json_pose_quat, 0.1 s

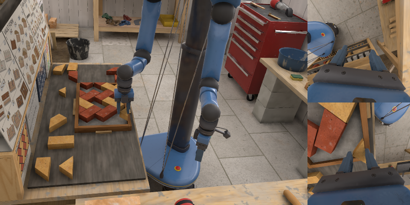R 499 -16 99, -1 0 -100, -77 64 0, 38. L 473 442 91, 0 0 -100, 95 30 0, 66. Base. Camera 1415 831 971, -68 -49 -54, -63 77 10
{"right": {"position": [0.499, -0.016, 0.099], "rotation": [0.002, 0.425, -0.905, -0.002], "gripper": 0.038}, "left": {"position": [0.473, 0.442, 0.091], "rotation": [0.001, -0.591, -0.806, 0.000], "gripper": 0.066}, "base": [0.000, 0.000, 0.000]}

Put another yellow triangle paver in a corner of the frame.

{"right": {"position": [0.499, -0.016, 0.080], "rotation": [0.001, 0.425, -0.905, -0.001], "gripper": 0.021}, "base": [0.000, 0.000, 0.001]}
